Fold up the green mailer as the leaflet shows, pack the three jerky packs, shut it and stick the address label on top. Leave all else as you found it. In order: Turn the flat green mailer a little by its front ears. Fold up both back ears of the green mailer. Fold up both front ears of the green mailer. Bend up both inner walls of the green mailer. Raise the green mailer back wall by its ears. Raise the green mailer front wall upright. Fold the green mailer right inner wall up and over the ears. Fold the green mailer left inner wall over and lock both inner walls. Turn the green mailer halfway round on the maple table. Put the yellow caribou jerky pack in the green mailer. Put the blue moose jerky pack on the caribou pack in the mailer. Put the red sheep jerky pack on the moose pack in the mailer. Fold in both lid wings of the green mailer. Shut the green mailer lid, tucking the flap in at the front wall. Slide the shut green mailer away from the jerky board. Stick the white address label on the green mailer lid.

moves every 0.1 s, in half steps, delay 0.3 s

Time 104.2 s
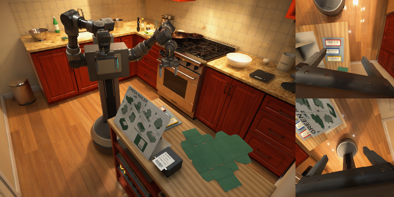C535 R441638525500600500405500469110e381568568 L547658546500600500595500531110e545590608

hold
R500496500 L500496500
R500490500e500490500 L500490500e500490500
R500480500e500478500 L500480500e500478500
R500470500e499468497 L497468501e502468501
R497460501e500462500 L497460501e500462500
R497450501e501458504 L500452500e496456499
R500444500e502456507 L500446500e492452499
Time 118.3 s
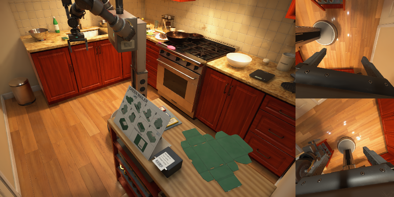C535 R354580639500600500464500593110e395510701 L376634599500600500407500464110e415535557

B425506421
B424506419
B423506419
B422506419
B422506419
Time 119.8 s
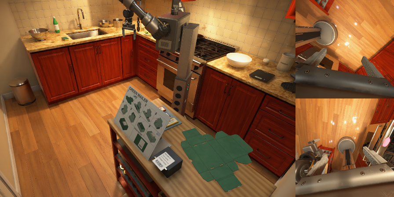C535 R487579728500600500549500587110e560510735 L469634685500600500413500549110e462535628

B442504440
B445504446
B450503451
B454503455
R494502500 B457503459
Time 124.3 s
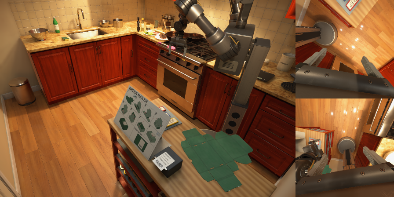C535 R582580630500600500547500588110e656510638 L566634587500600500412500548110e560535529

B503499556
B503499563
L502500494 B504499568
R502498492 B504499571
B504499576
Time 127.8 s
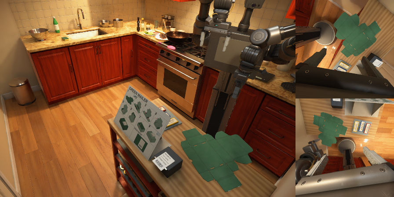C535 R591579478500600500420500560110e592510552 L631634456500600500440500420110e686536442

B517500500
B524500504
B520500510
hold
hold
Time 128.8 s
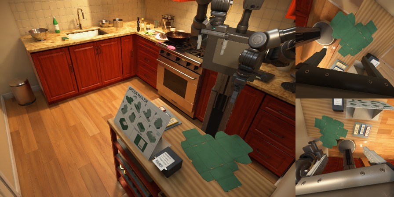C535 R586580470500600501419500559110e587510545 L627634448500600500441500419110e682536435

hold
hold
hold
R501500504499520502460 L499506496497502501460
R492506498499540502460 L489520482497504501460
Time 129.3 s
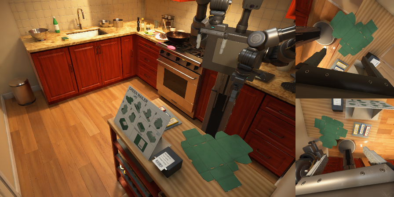C535 R585580471500600500420500560110e587510546 L625634449500600500440500420110e681536435

R489512490499560502460 L485534468497506501460
R489512488497574501460 L485538462497508501460
R492510491497580503460 L487538462495510503460
R496508494499580504460e482514477 L488538465495510503460
R495510496499580504460e480518470 L488536467494508504460
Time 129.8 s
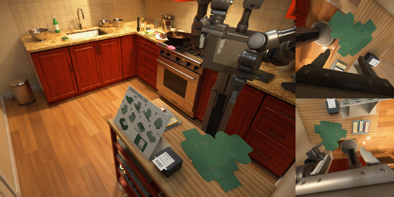C535 R585581471499600500443499582077e585511544 L624638445499600498438498422073e679540432

R491510495499580504460e483518474 L486538464495508503463
R490512492499580504466 L485540462495508503500e489534482
R490512491499578504500 L485540463495510503500e494542475
R492510491499580504500 L486538464494510504500e495542475
R494508494497580503500 L488536465494508504500
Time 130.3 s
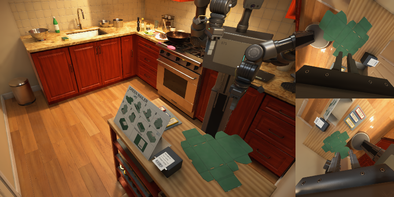C535 R583583469496600500511501599013e581515537 L621648436497600495432494427001e676547428

R493510496497580503500 L488536465495508503500
R491510495499580504500e502510482 L485538463495508503500e493540483
R489512494499580504500e513506485 L485538463495508503500e497548478
R492510493499580504500e510506489 L487540462495508503500e498546480
R494510492499580504500e506508487 L487540462495510503500
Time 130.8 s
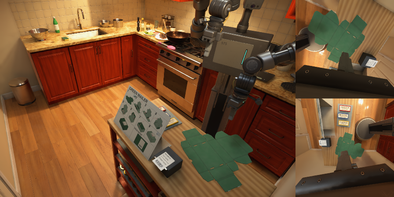C535 R581586468494600502569503572000e579518532 L618657427494599491427489433000e674555424

R494512492497580503500e502508486 L487538462494510504500
R492530493496578505500e485514487 L486536464494508504500e498538487
R489550494496580505500e465522484 L486538464493508502500e499548483
R489582494494580504500e440534478 L485538463493508502500
R490610492492580506500e423552471 L485540463495508503500
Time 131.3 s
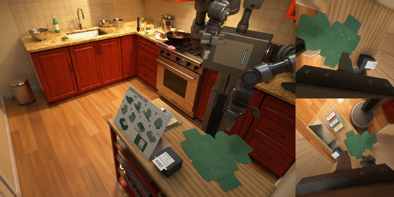C535 R579589465493600505600507501000e580521528 L614669416490599488421484440000e673568419

R490626491491580508500e421568464 L485538463495508503500
R492626491491580508500e431576459 L485538463494510504500e499540491
R494624494491580508500e442578458 L486538464494510504500e504550489
R494624494491580508500e453582457 L488538465495508503500e506556487
R494626494491580508500e461586458 L489536463495508503500e503554490
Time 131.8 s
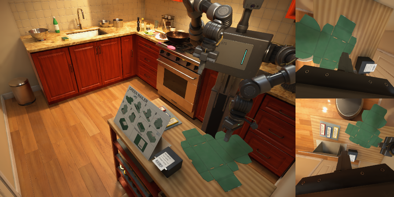C535 R576611464492600505580510440000e566531522 L611677408488598484418481446000e671576417

R492624493491580508500 L487538462495508503500
R490624492491580508500 L485538463494508504500
R492626493489580507500 L485538463494510504500
R492626493489580507500 L486538464495510503500
R492626493491580508500 L486538464495508503500
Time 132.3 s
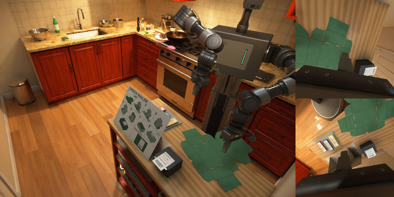C535 R575644462489599505521507402000e555553510 L607687398484597481414477454000e671589415

R492624493491580508500e503598472 L486538464495508503500e494548504
R492626491491580508500 L486538464495508503500
R492624491491578508500 L489538463495508503500
R494624494491578508500 L486536464494510504500
R491606495492568506500 L487530468494508504500
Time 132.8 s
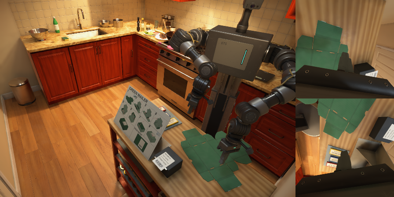C535 R572677460486599506450499413000e553580501 L603698389480596479411473462000e669599416

R495582496492552504500 L490524478497506503500
R497542497495528503500 L495512488
R500514500
L500498500
hold
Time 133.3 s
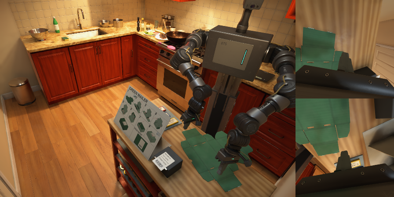C535 R570706458486599509409491459000e556605497 L600706380476594477410469470000e665608418

R500500500500500500500
hold
hold
hold
R500516500501500504500 L499518502496500499500
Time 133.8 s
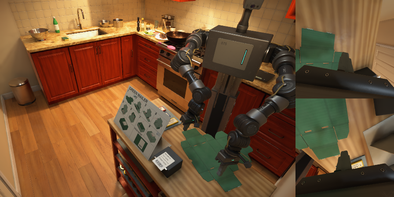C535 R570708458485599509408490463000e557607497 L600707380476594477410469470000e665608418

R499536497502500507500 L495538503494500498500
R497558495503498511500 L492560504494500498500
R496568492502498513500e559546481 L491568501494500498500
R498568493502498513500e561552486 L492570504492500498500
R498556493503498511500e554556495 L494560504492500498500e479562531
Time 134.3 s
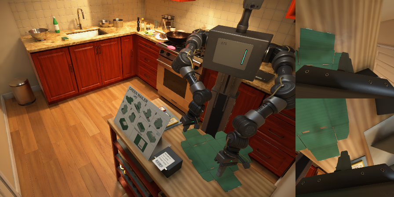C535 R570711458483598510408488463000e559610496 L600711380476594475410469471000e664611419

R499540497e535548501 L497542503e491552522
R499526497e518530502 L499526504e496534513
R499512497499500502500e510514501 L499510502
R503506497 L498508506
R504500495 L499502504
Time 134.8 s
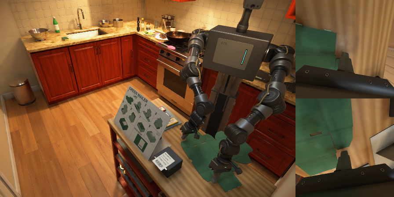C535 R569726456474596512410480461000e573623494 L598726380478593471409470472000e658626426

R504500495 L498500508
R502500494 L498500508
L498500506
hold
R501500496
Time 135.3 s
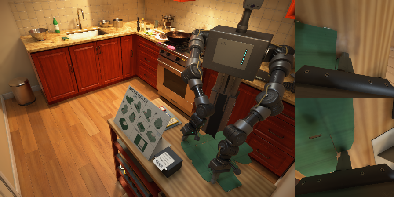C535 R570728455473596512410479461000e575626494 L598728381478593470409469472000e658628427

hold
hold
R496502494489496496500 L503502505510498503500
R490502491481490494500e427496523 L509502505518492504500
R480502485484484497500e436504528 L516504507516484503500
R474502483491480501500e468508515 L522504511509480499500
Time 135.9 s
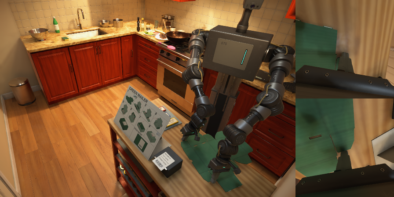C535 R570728455473596512410479461000e576626493 L598728382478593470409469472000e658628427

R467500479494474504500e479500508 L530504516506474496500
R464500474496470505500 L534504519504470493500
R461500471496468507500 L534504524504468493500
R468500470494468506500 L534504526506470494500
R473500472494470504500e482504509 L531504527506472496500
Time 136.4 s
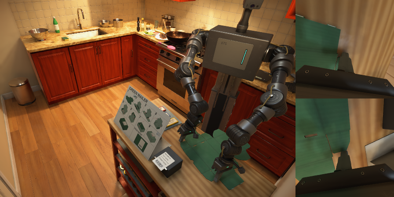C535 R564728451473596498418476448000e564626498 L604728384482595475416472454000e661627425

R476500475494474504500 L525504525506474496500
R487502483497482503500 L518504521503482497500
R490500486499488504500 L512504514503488497500
R499500491504494506500 L508504509498494493500
R501500492508498509500 L501502504493498489500
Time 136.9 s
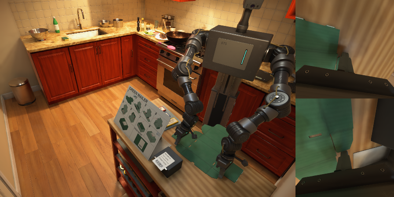C535 R556728445470595487435470430000e560625499 L611728389493597475429478433000e665627422

R505500497506500506500 L499502504492500491500
hold
hold
hold
R503496497501500503500e506508500 L499500502499500496500
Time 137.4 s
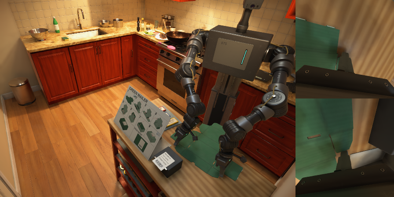C535 R555728444465593490439470427000e566626497 L612728391499596471431478431000e662627424

R505494497504500506500e518510497 L499496502497500495500
R505490497506500506500e522506497 L497492501496502494500
R503486499506500506500 L497486501494502494500
R504484499506500506500 L497482503492500493500
R504484499506500506500 L494482504494500494500
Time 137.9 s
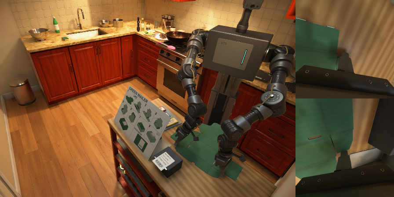C535 R556727444463592492440470426000e568627497 L613727391502595469430479432000e661627425

R505484497504500506500 L494484504496500494500
R506486496 L494488504497500497500
L497492503
hold
R494500504497500497500 L504500495505500504500
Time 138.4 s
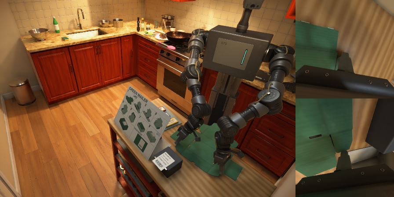C535 R556723443457590497442470424000e575627494 L612723391508593464429480433000e656625427

R488504511492500491500 L510504489508500509500
R487512515489500488500 L513512485509500511500
R489522513489500488500 L512520489511500512500
R494524506486500485500 L506524496514500515500
R500520500485500482500 L503520499517500518500
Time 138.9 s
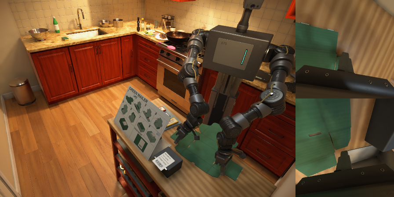C535 R555724445461592493441470425000e566626497 L614724390503595468429479432000e661625424

R505512497487500487500 L496512505
R509506492 L491504508504500506500
R509502492 L488502511
R509502490 L491502508
hold
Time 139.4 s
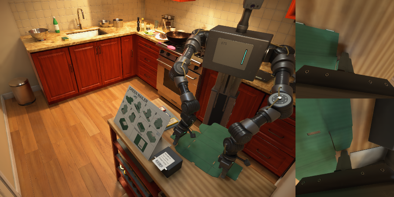C535 R555728445471594484438469428000e556627502 L614728390494597477432479430000e667627421

R504502495501500498500 L497502503
hold
hold
R503498497 L497498503
R504492495 L497494503
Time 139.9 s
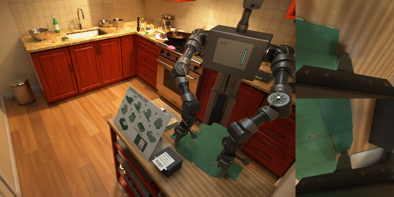C535 R555728444471595485437469428000e558627502 L613728391494597477432479430000e666628422

R504488495 L497490503
R505486497 L497486503
R507486498 L494484504
R506484496 L494482504
R504482495 L494482504
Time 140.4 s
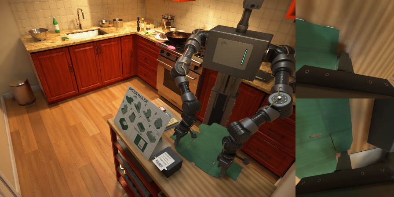C535 R555727444471595485437469428000e557626501 L613727390494597477432479430000e667627422

R503480497 L497480503
R506480496 L496480507
R508478494 L493478508
R512478489 L488478511
R513478487 L486478512
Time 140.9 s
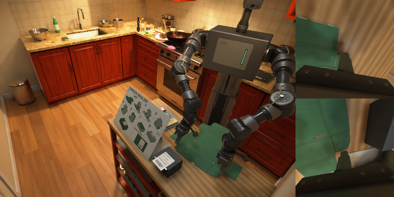C535 R557722443471595484437469428000e556623501 L611722392493597477432479430000e667623420

R515484486498500499500 L485484514502500501500
R518490485497500497500 L484490518503500503500
R521494480494500494500 L479494520506500506500
R525496475490500491500 L475496525510500509500
R528498473490500491500 L472500527509500511500e498500499
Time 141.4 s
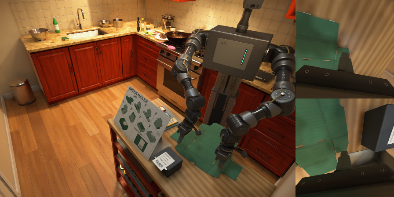C535 R560717440472595484437469429000e558621499 L608718395493597478432479430000e666621420

R530502474490500491500 L472502529509500511500
R529506476490500491500 L472506527508500509500
R525512476492500491500 L473510525508500507500
R522516478491500489500 L475516524511500510500
R523522480488500486500 L479522520512500514500
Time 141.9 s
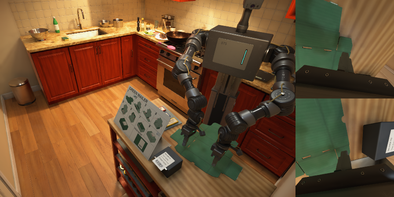C535 R567717434479595477435469431000e559621499 L602717401485598485434479428000e666621420

R518526483484500484500 L482526515513500517500
R515528486485500487500e484520516 L485528514514500515500
R509526492489500490500 L489526509511500512500
R508520494492500491500 L494522506506500508500
R503514497 L497512503
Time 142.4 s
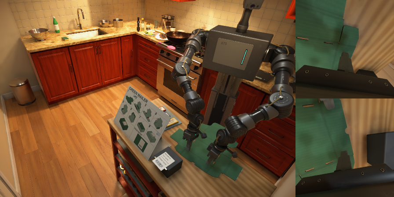C535 R572722428490594467431470434000e559626501 L596723406474596495436479426000e667626421

L499504502502500501500
R499492502501500503500 L503492499499500497500
R494480506504500506500 L506480496496500494500
R487468513511500512500 L512468489489500488500
R481462519517500518500 L521462482485500482500
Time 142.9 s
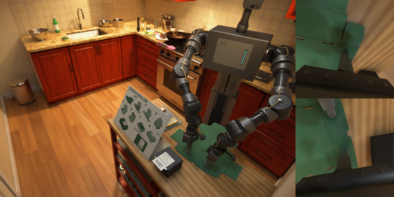C535 R574726427494593463430470436000e558630502 L595726407470595499437480425000e668631422

R475464525517500518500 L527464475483500482500
R468472534518500516500 L537474470485500482500
R467480550522500509500 L552480471490500480500
R474484565527500502500 L566482479495500477500
R501486589530502497500 L588486508499500477500e527474481
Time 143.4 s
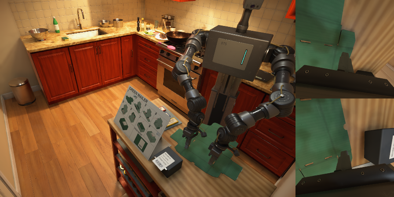C535 R569718432483595474434469432000e559623499 L600719403482598488434479428000e666624421

R530486609531502495500 L606486537502498475500
R552486618528502492500e477476507 L614486556503498478500
R556488617526502492500e484462499 L614488564504498480500e554482478
R549490602523502493500e493462496 L597490557504498482500e535470482
R539492580519502494500e500472494 L576492544502498486500e519464487
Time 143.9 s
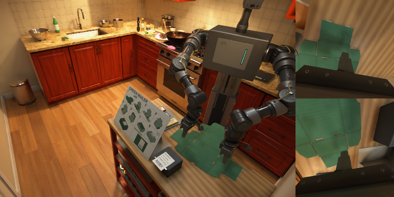C535 R569714453482598496433485427000e554619501 L621714404501599485432490428000e672618417

R522496547512502495500e502482494 L542496526503500490500e504474495
L513498511
hold
hold
R502500501
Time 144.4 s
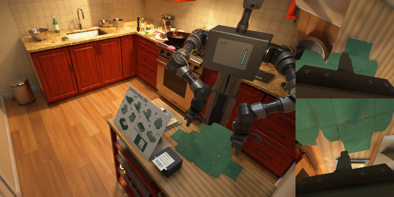C535 R578712473487599511432499427000e552611501 L640712415512598487432499427000e681612413

hold
hold
hold
R507514504502500501500 L504516506
R514530509 L509530511498500499500
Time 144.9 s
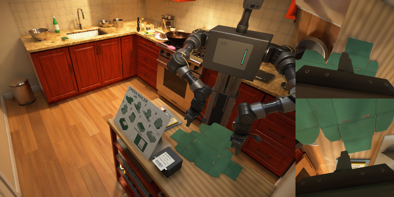C535 R578712473487599511432500427000e552611500 L640712415513598488431500427000e680611413

R521544513504502501500 L513546517499500497500
R523552514503502503500 L513552519497500497500
R522554516503502503500 L513554519
R521548513 L510546516499502497500
R514534509 L507534511
